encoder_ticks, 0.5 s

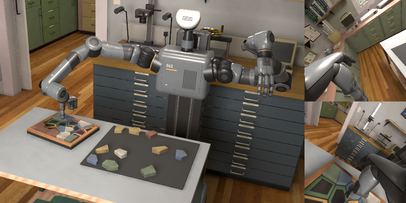R joints 82 88 -113 68 -72 107 -7, 382 -543 73, -13 -6 -99, -99 8 13, 52, tips 17 0 124, 28 92 125, 6 44 73, -13 40 65. L joints -14 84 64 134 91 -108 48, 370 401 384, 0 0 -100, -96 -29 0, 96, tips 17 13 122, 29 -106 123, 6 -107 125, -18 -107 121. Torso joints 605. Base. Camera 1947 374 990, -87 -25 -42, -30 95 6
2984,3055,760,2820,1234,3268,1963,52,17,0,124,28,92,125,6,44,73,-13,40,65,1892,3001,2777,3570,3086,821,2599,96,17,13,122,29,-106,123,6,-107,125,-18,-107,121,605,0,0,2048

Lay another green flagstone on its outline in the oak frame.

3060,2958,775,2973,1152,3249,1959,54,17,-2,124,27,94,125,6,43,75,-13,40,66,1892,3000,2776,3571,3086,821,2599,96,17,13,122,29,-106,123,6,-107,125,-18,-107,121,606,0,0,2048
